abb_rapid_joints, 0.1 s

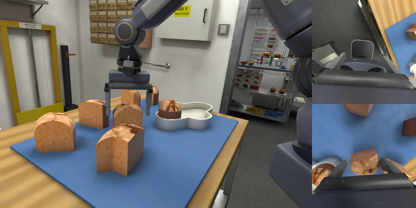R joints 29 28 -17 91 -9 49 -115, 384 -523 75, 0 0 -100, 97 -22 0, 105. L joints -49 21 -4 91 -13 83 48, 349 -9 317, 0 0 -100, 0 -100 0, 110. Torso joints 541. Base. Camera 534 0 281, -40 -86 -31, -92 39 7
T_ROB_R: MoveAbsJ [29.0,28.0,-17.2,90.9,-8.7,48.5,-115.4], vmax, fine, tool0;
T_ROB_R: g_MoveTo 104.7;
T_ROB_L: MoveAbsJ [-48.7,21.3,-3.9,90.5,-12.8,82.8,48.2], vmax, fine, tool0;
T_ROB_L: g_MoveTo 110.0;
Set_torso [541.0];
Set_base [0.0,0.0,0.0];

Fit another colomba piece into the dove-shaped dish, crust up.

T_ROB_R: MoveAbsJ [29.6,29.5,-17.0,91.2,-8.5,46.6,-115.4], vmax, fine, tool0;
Set_base [0.0,-0.1,0.0];
